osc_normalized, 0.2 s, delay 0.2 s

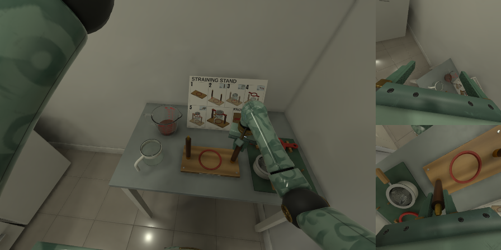R 516 -174 139, 0 0 -100, 25 97 0, 24. L 309 456 572, 68 28 -67, 64 -67 37, 110. Base. Head 6 47. Camera 123 8 684, 68 7 -73, 10 -100 0

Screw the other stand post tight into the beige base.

[0.000, -0.001, -0.007, 0.000, 0.001, -0.637, 1.00, 0.000, 0.000, 0.000, 0.000, 0.000, 0.000, -1.00, 0.000, 0.000, 0.000, 0.000, 0.000]
